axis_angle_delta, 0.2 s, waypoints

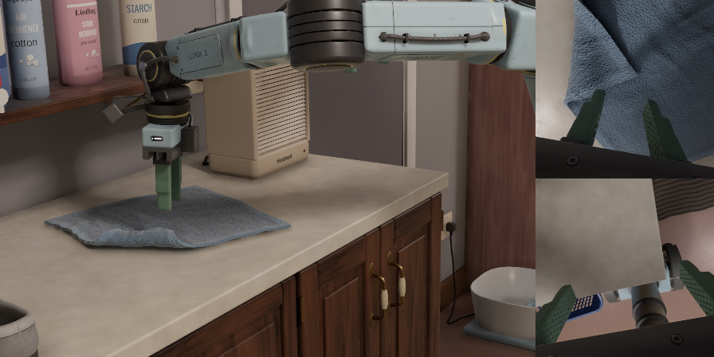R 421 22 1055, 0 0 -100, 0 -100 0, 110. L 498 497 904, 4 2 -100, 43 -90 0, 42. Camera -421 1465 1294, 58 -77 -27, -80 -59 -4

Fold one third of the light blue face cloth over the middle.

right position: 0.0 0.0 0.0
left position: 1.4 0.9 -2.0; rotation: 0.17 -0.69 0.70 1.1
